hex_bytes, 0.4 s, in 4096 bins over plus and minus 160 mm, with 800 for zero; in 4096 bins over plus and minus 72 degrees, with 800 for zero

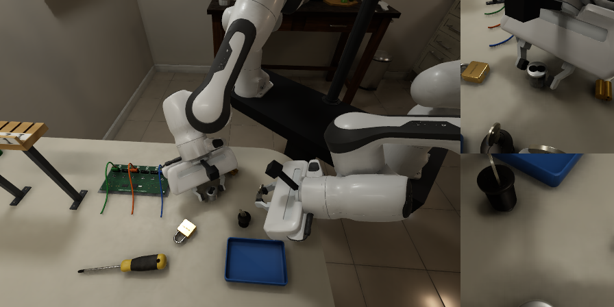R -55 525 335, 34 73 -60, -86 -1 -50, 50. L 80 465 282, -81 50 31, 36 0 93, 25. Camera 1356, 0 74 68, 100 0 0

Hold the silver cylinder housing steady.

7C880F83F9E48726245EE8D17F2A117FE7FB7FDCF9
